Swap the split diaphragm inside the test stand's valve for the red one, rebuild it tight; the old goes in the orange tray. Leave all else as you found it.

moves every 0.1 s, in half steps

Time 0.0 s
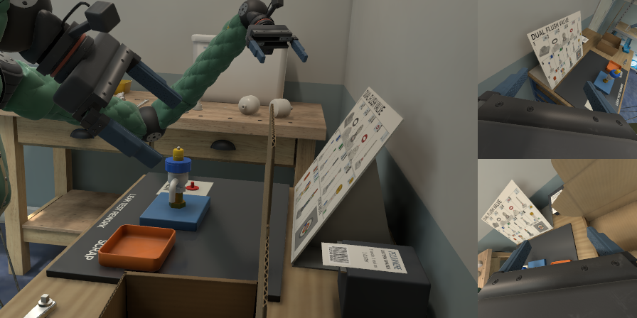C517 R477544405576561520489543411110e370574308 L532532575534548419407504463110e434594659

R498498500 L498498502
B495500500
B482500500
R492494503 B467500500
B457500500
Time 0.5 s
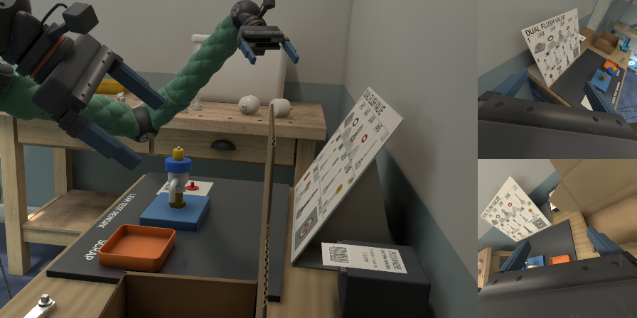C517 R468544405576561520489543411110e363575308 L523532574534548419407504463110e427594659

L488490502 B458500500
B468500500
R510504501 B484500500
hold
hold
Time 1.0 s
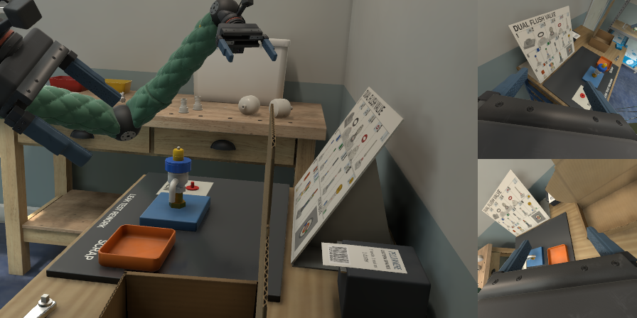C517 R457544404576562520489543411110e350573307 L513533574534548419407504463110e414594658

hold
hold
hold
hold
hold
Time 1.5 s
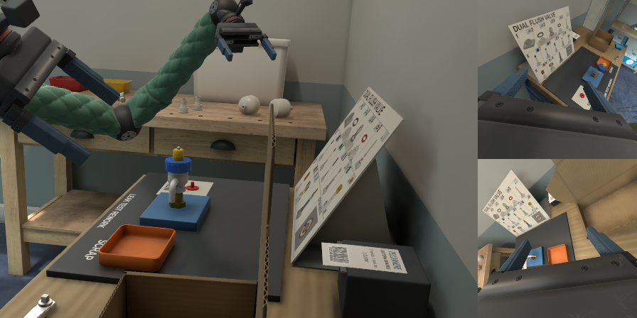C517 R456544404576561520489543411110e350575307 L512532574534548419407504463110e414594658

R503500522499502506465 L492508489500494502460
R505500542499504510500 L483514478503486504460
R504496548499506510500 L479514477502484504460
R503498542499506510500 L481514478502486502460
R505500540500504512500e496320513 L485514478502486502466
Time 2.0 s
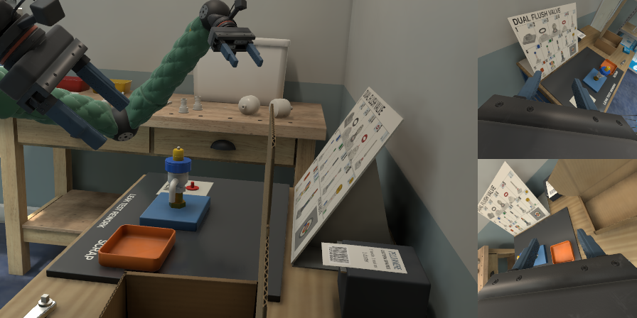C517 R459544414572568517482541411075e348542305 L509536568542551425412503453050e411595660

R507502539500504512500e509336523 L485514476503486504500
R507502541499504510500e526366529 L485514478503486504500
R508500549500506512500e541366537 L482518472503484504500
R510502561500506516500e563366550 L477524465503480506500
R509502571498508518500e576368559 L473528461505478505500
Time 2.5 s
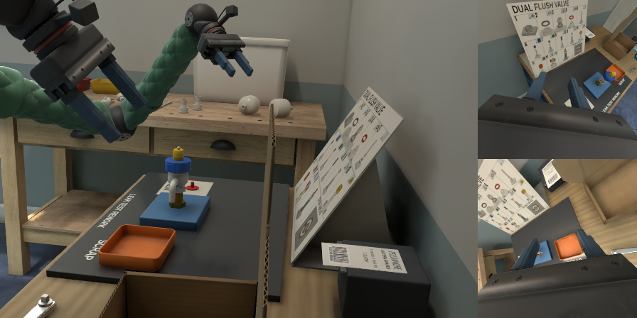C517 R461546427563576513472538412075e355506313 L504541560550555433420500440044e409595662

R512504577499508520500e583366576 L470530457505474505500
R515502585499508522500e587360594 L467532452505472507500
R516502591499510524500e592368605 L465534450505470507500
R517502601499512526500 L462538442507466507500
R518504607500512528500 L460538441507466507500
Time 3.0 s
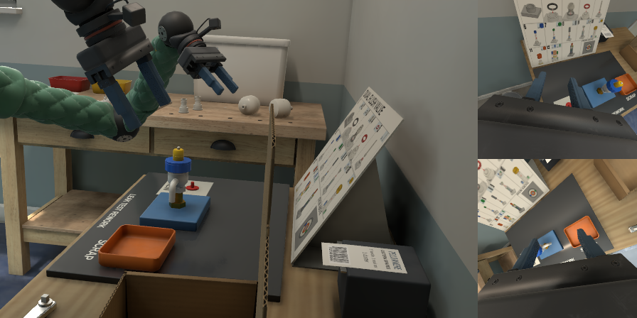C517 R466547450546588506456529415075e377472337 L496551547563561452439500420044e412595660

R516506607500512528500 L462536444505468507500
R516504605500512528500 L468530454505472507500
R518502605500512528500e609470609 L475522465503480506500
R517502601500512528500e619506589 L483512476503488504500
R513508583501510524500e600518574
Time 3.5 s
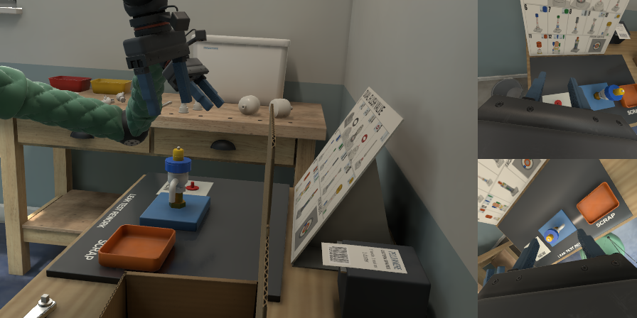C517 R471549477522597501441515421075e402458366 L490558538568566466456500410044e420595652

R511510569501508520500e587522563
R508514561501508520500e596552544
R504538550499510522500e612590524 L496496499
R502558532499510524500e606604510
R498556512500508518500e573580507
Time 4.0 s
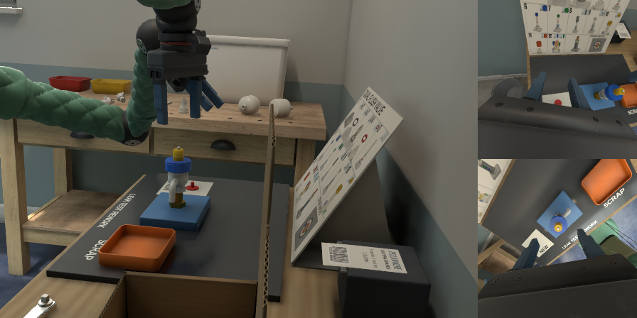C517 R474559490503600499433501426075e426472376 L490558538567566466455500410044e421595652

R496534501501506510500e539546503
R492514499501502504500
hold
hold
hold
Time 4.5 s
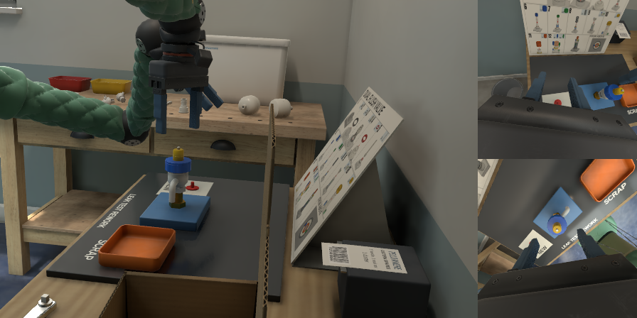C517 R473562490500600500432500427075e430477375 L490558538568566466455500410044e421595652

hold
hold
R497496496 L496494497
R495494495 L495494495
hold
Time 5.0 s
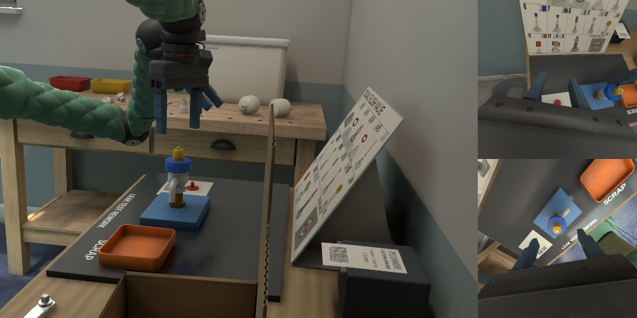C517 R473562490500600500432500427075e429477375 L490558537567566466455500411044e421595651

hold
hold
hold
Le494480515
Le490452530
Le485440540
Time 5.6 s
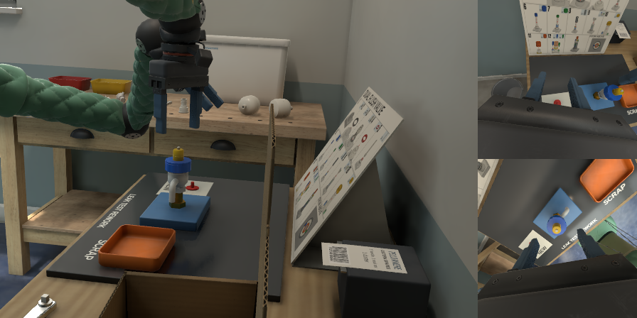C517 R473562490500600500432500427075e429477375 L490558537568566466456500410044e420590655

Le486442534
Le486442532
Le486440530
Le487442526
Le489446522
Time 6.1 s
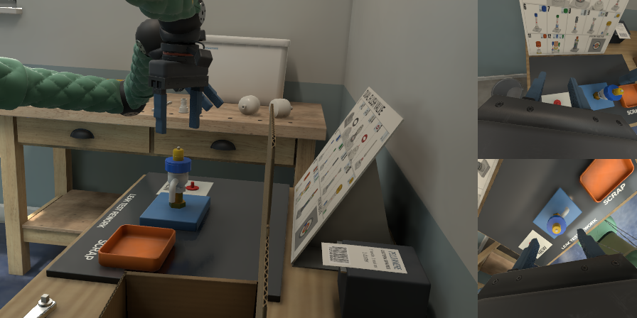C517 R473562490500600500432500427075e429477375 L490558537568566467456500410044e416574663

Le488446520
Le488446518
Le490448513
Le490448513
Le489446511
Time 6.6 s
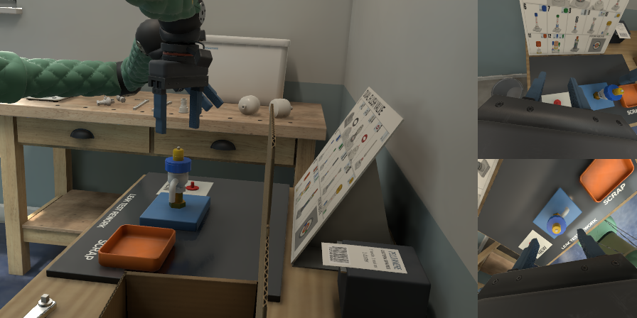C517 R473562490500600500432500427075e429477375 L490558537568566466456500410044e413559668

Le489450511
hold
hold
hold
hold
R498514498500500500491
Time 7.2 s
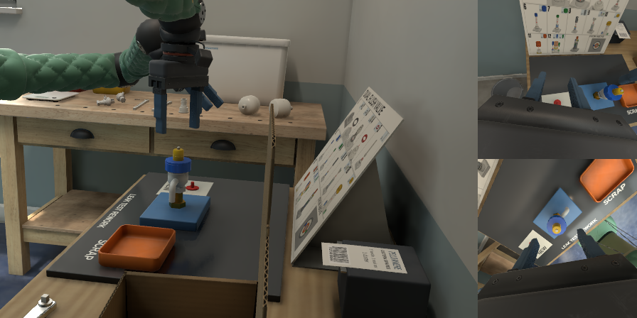C517 R473562490500600500432500427075e429477375 L490558537567566466455500411044e411552670

R500532498
R502550500e527530505
R502558500e533542504
R500558498e531540504 Le502498498
R498550498e527536505
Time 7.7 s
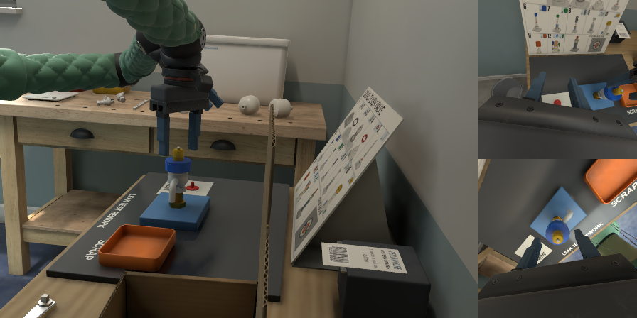C517 R473575490500600500432499427066e434483376 L490558537567566466455500411044e411551670

R498536498e523530503
R498526498e519526504
R498514498e514518502
hold
hold
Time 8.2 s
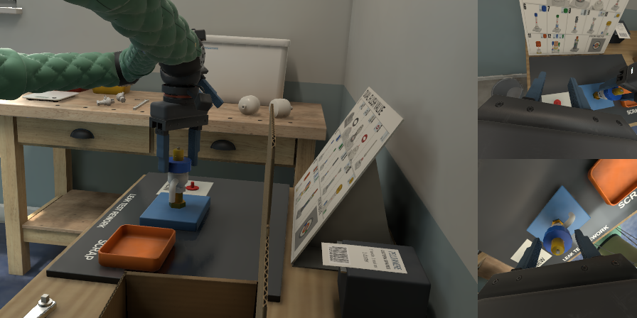C517 R473581490500600500432500427066e437487376 L490558537567566466455500411044e411551670

R498498498502500500474
hold
hold
hold
hold
hold
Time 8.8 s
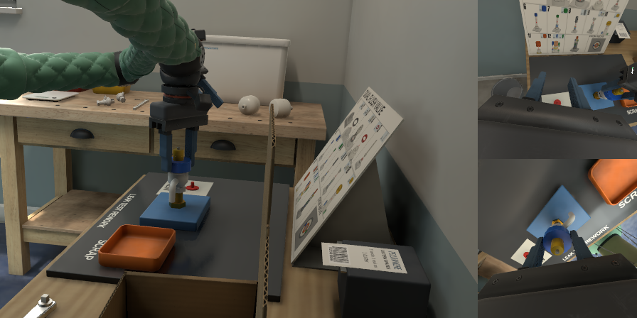C517 R473581490500600500432500427050e437487375 L490558537567566466455500411044e411551670

R500496498500460498500
R500496498500420498500
R500496498500400500500e519542491
R500496498500400500500
R500496498500400500500e517540494
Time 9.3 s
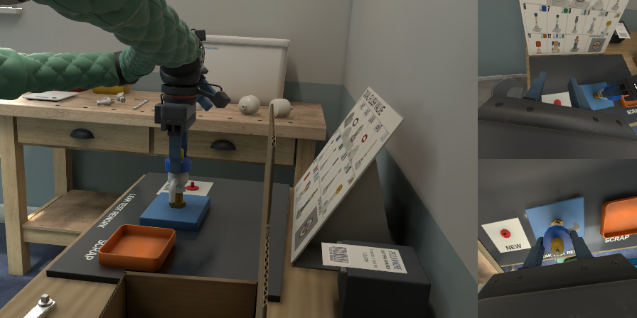C517 R473581490500600500497500400050e438493373 L490558537567566466455500411044e411551670

R500496500500398500500e510518501
R500496498500398500500e505502507
R500496498500396500500
R500496498500398500500
R500496498500406500511e516536496
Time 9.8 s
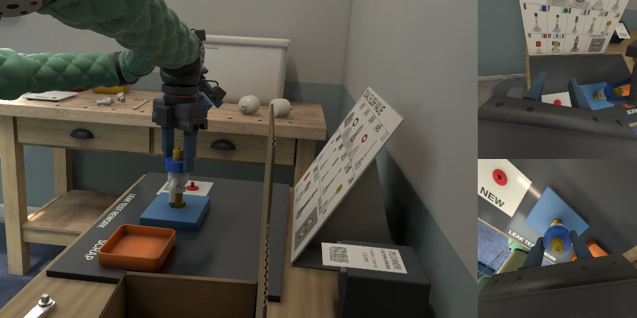C517 R473581490500600500577500436050e439496372 L490558537567566466455500411044e411551670

R500496498500434500500
R500496498500470500500
hold
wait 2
R498498498
hold
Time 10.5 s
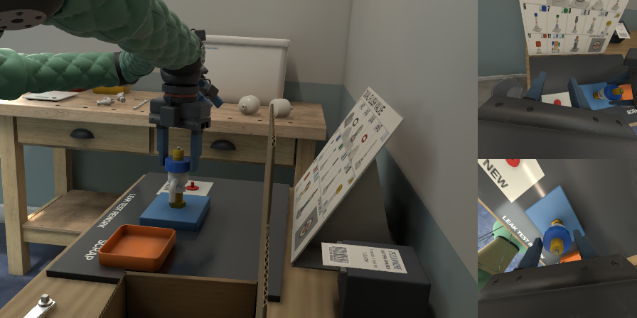C517 R473581490500600500589500454061e440498371 L490558537567566466455500411044e411551670

hold
R498498498502544500500
R498498498502590498500e497482510
R498496498500610498500
R498496498500610500500e498474518
